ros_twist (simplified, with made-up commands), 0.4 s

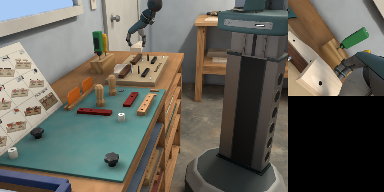R 252 -508 949, -17 -6 -98, 55 -83 -5, 47, tips 15 15 124, 23 77 125, 6 76 125. Base. Camera 1287 572 1284, -65 -65 -39, -70 71 -3

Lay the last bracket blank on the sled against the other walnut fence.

twist: {linear: {x: -0.048, y: -0.152, z: -0.085}, angular: {x: 0.01, y: 0.00, z: -0.18}}
gripper: {position: 0.032}
thumb: {thumb_x: 0.000, thumb_y: 0.000, thumb_z: 0.000}
index: {index_x: 0.000, index_y: 0.000, index_z: 0.000}
middle: {middle_x: 0.000, middle_y: 0.000, middle_z: 0.000}
cmd_vel: {linear: {x: -0.001, y: 0.000}, angular: {z: 0.002}}
